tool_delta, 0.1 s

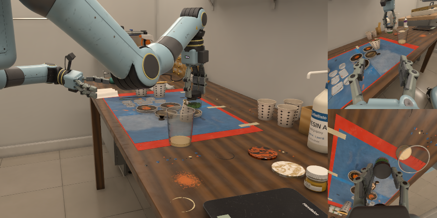R 97 240 978, 4 100 4, -63 5 -77, 46. L -234 259 1147, 95 18 -26, -30 21 -93, 84. Camera 1144, 0 29 96, 100 0 0

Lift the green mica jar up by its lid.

R451497495499502518491 L507493517511509488500
